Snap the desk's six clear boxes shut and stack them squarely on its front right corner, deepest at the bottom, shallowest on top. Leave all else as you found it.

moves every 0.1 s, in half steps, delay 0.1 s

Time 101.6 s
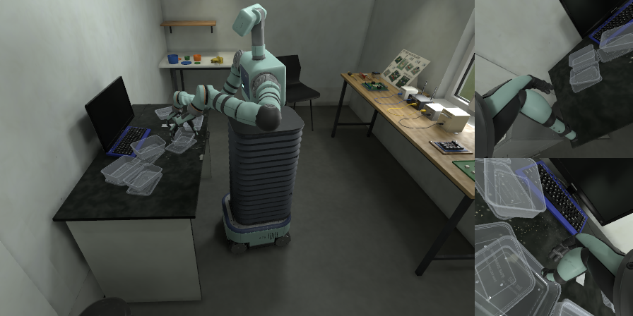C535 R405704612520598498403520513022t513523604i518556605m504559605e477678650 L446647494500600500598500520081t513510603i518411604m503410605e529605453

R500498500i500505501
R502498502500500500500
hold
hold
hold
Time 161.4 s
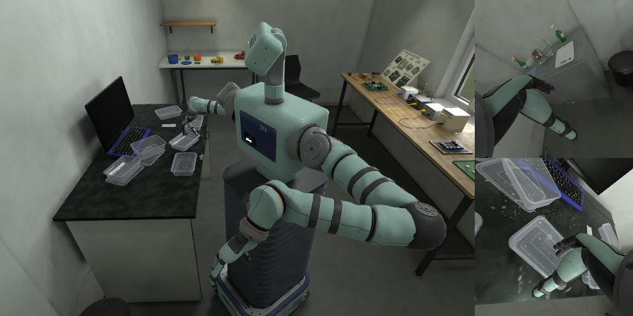C535 R432702592523597488415526547081t512491604i517587605m502585605e512653565 L498647338500600500580500560081t513510603i518411604m503410605e590606335

Rm501505500
hold
hold
R500514500500498500500
R500530500e493520486
R500530500500498500500
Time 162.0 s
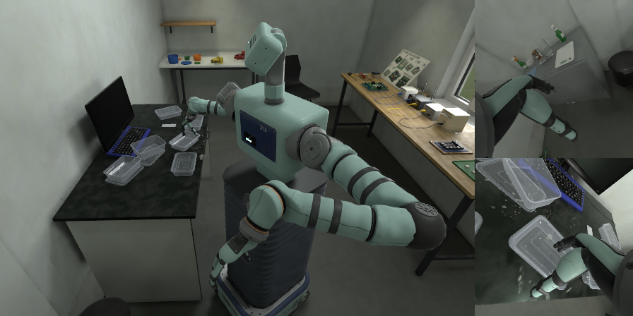C535 R432705592523597488415526546081t513490603i518588605m503590605e511655564 L498647338500600500580500560081t513510603i518411604m503410605e590606335

R500524498
R500520498
R502524498
R502526500
hold
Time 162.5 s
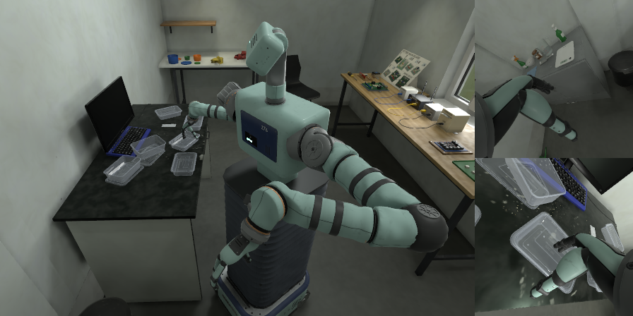C535 R432708592520597490414523546081t513490603i518588605m502589604e511658562 L499647337500600500580500560081t513510603i518411604m503410605e590606335

R502514500m502501502
R502502500
R502484500
R500470500m501502502
R500474500m500500501
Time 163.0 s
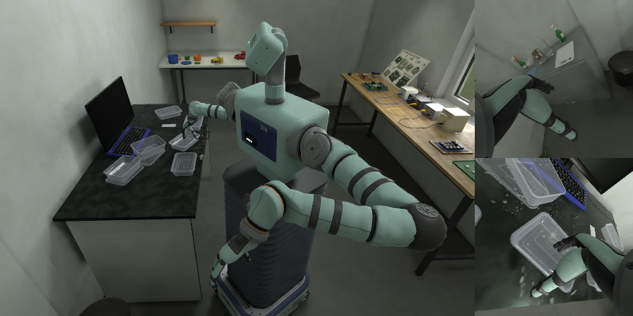C535 R432706592522597489415524546081t513490603i518588605m504590606e512655564 L498647338500600500580500560081t513510603i518411604m503410605e590606335

Rm499500500
Rm499499499
R500496500
R498496500t500507501i500497501m500497499
R494492498t500512501i500491501m500491500
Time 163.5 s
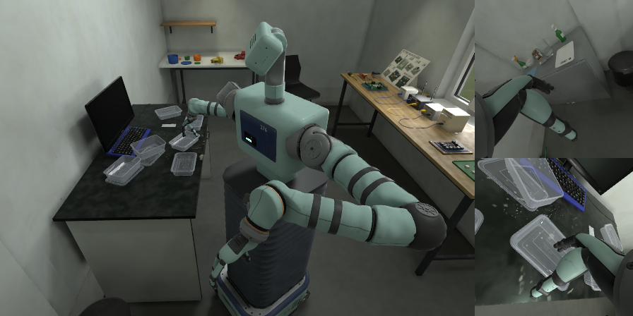C535 R432704592523597488415526545081t513490603i518588605m503590605e512654564 L498647338500600500580500560081t513510603i518411604m503410605e590606335

R488486495t499515501i500488501m500488500
R475480488t499512500m500488500
R459474481t500512500m500488500
R441470476t500513500i500495499m500488500e449500509
R428468471i500492499m500488500
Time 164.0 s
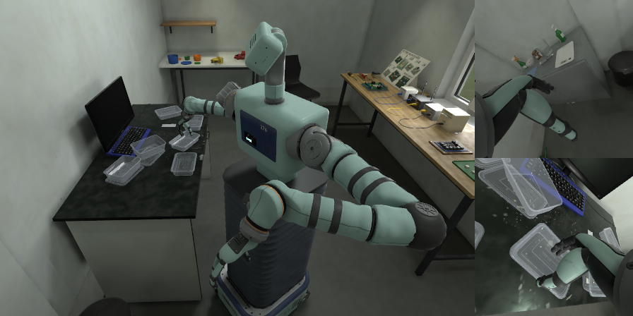C535 R425700589523597488415526545054t513508605i518575606m503574605e504653566 L498647338500600500580500560081t513510603i518411604m503410605e590606335

R422468467t500506500i500490500m500488500
R424470467t500503500i500490500m500495500
R436474472t500503500i500495500m500495500
R449478479t500503500i500494500m500497500
R467484486t500503499i500496499
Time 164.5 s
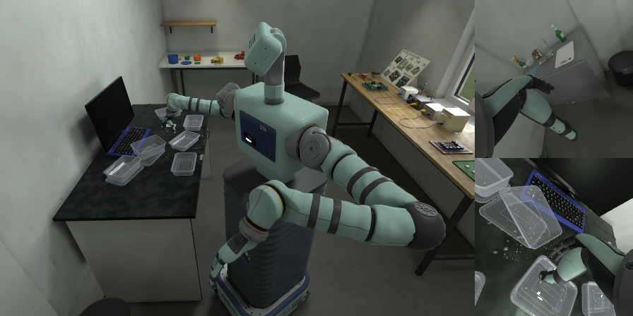C535 R404692581523597488415526545032t513517605i518563606m503561605e486651568 L498647338500600500580500560081t513510603i518411604m503410605e590606335

R483488491t501516496i500488497m500494498
R494492496t500503499i500497499m500498499
Rt501512497i500492498m500495498
Rt500493502i500504502m500502501
hold
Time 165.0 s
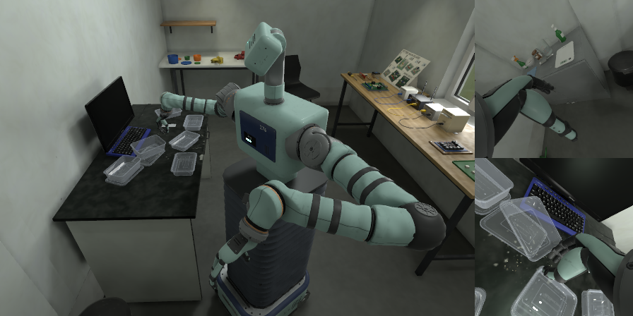C535 R400691579523597488415526545015t513528602i518554604m503556604e484650568 L498647338500600500580500560081t513510603i518411604m503410605e590606335

Rt499492502
Ri500502500
Rm500501500
Rt500499500
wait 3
B498498504
